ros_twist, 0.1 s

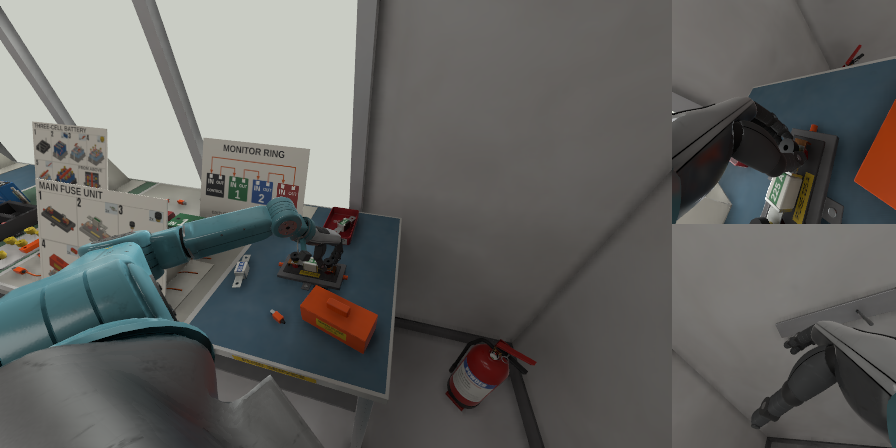R 522 -305 358, 84 31 -44, 34 -94 0, 96, tips 15 -12 123, 21 106 124, 4 106 125. L 443 403 57, 0 0 -100, -99 16 0, 22, tips 24 -27 124, 21 -66 126, 4 -62 124. Base. Head 44 38. Camera 118 60 562, 57 55 -61, 69 -72 0

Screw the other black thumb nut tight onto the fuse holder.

right_twist: {linear: {x: 0.000, y: 0.000, z: 0.000}, angular: {x: 0.00, y: 0.00, z: 0.00}}
right_gripper: {position: 0.096}
right_thumb: {thumb_x: 0.000, thumb_y: 0.000, thumb_z: 0.000}
right_index: {index_x: 0.000, index_y: 0.000, index_z: 0.000}
right_middle: {middle_x: 0.000, middle_y: 0.000, middle_z: 0.000}
left_twist: {linear: {x: 0.001, y: 0.001, z: 0.050}, angular: {x: 0.00, y: 0.00, z: 0.00}}
left_gripper: {position: 0.034}
left_thumb: {thumb_x: -0.026, thumb_y: 0.048, thumb_z: -0.001}
left_index: {index_x: 0.003, index_y: -0.051, index_z: -0.005}
left_middle: {middle_x: -0.001, middle_y: -0.064, middle_z: 0.000}
cmd_vel: {linear: {x: 0.000, y: 0.000}, angular: {z: 0.00}}
head: {pan: 0.00, tilt: 0.00}
